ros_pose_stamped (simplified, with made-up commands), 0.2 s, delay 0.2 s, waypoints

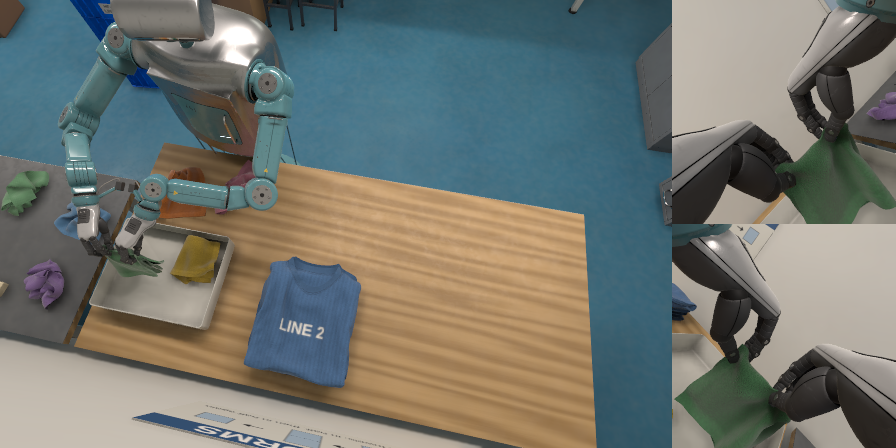R 637 -71 979, 35 23 -91, 84 34 41, 0, tips 20 44 123, 21 60 126, 4 55 124. L 622 11 980, 40 -10 -91, -91 4 -41, 3, tips 13 -42 123, 22 -58 126, 5 -60 125. Base. Camera 692 674 1982, -34 -14 -93, -36 93 -1
right_pose: {position: {x: 0.6366, y: -0.0713, z: 0.9793}, orientation: {x: 0.538, y: 0.815, z: 0.196, w: 0.084}}
right_gripper: {position: 0.0000}
right_thumb: {thumb_x: 0.0200, thumb_y: 0.0437, thumb_z: 0.1229}
right_index: {index_x: 0.0212, index_y: 0.0604, index_z: 0.1261}
right_middle: {middle_x: 0.0039, middle_y: 0.0546, middle_z: 0.1239}
left_pose: {position: {x: 0.6223, y: 0.0105, z: 0.9795}, orientation: {x: -0.669, y: 0.712, z: -0.177, w: 0.117}}
left_gripper: {position: 0.0026}
left_thumb: {thumb_x: 0.0134, thumb_y: -0.0416, thumb_z: 0.1225}
left_index: {index_x: 0.0217, index_y: -0.0582, index_z: 0.1257}
left_middle: {middle_x: 0.0046, middle_y: -0.0601, middle_z: 0.1252}
base: {forward: 0.0000, left: 0.0000, turn_left: 0.000}

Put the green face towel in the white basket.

right_pose: {position: {x: 0.6824, y: -0.0720, z: 0.9625}, orientation: {x: 0.534, y: 0.813, z: 0.210, w: 0.100}}
right_thumb: {thumb_x: 0.0211, thumb_y: 0.0784, thumb_z: 0.1020}
right_index: {index_x: 0.0193, index_y: 0.0307, index_z: 0.1117}
right_middle: {middle_x: 0.0047, middle_y: 0.0448, middle_z: 0.1182}
left_pose: {position: {x: 0.6689, y: 0.0103, z: 0.9626}, orientation: {x: -0.661, y: 0.708, z: -0.197, w: 0.151}}
left_gripper: {position: 0.0000}
left_thumb: {thumb_x: 0.0206, thumb_y: -0.0755, thumb_z: 0.1025}
left_index: {index_x: 0.0191, index_y: -0.0313, index_z: 0.1122}
left_middle: {middle_x: 0.0048, middle_y: -0.0468, middle_z: 0.1186}
base: {forward: -0.0004, left: -0.0001, turn_left: 0.000}
